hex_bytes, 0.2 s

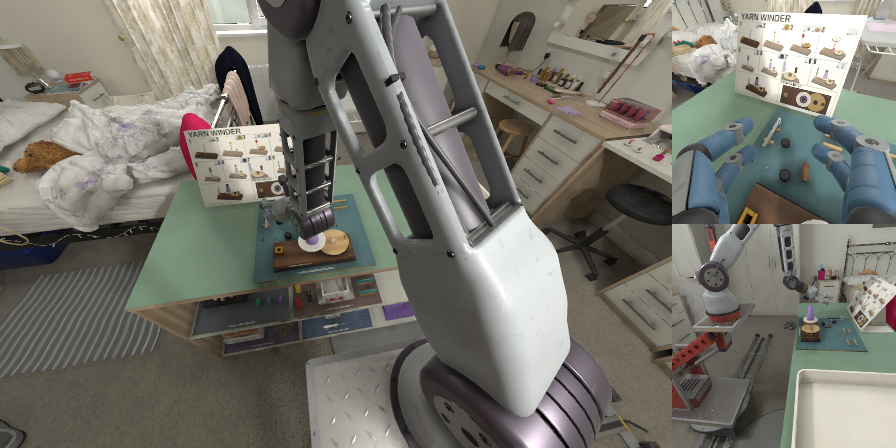R -174 480 510, -49 49 72, 83 -1 56, 66, tips 18 -41 146, 18 41 147, -18 41 147, -18 -41 147. Base. Head -10 49. Camera 1456, 0 75 66, 100 0 0

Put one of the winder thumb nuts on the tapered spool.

6D480092E5DE67A999794800800800800800800800800800800800800800800800800800
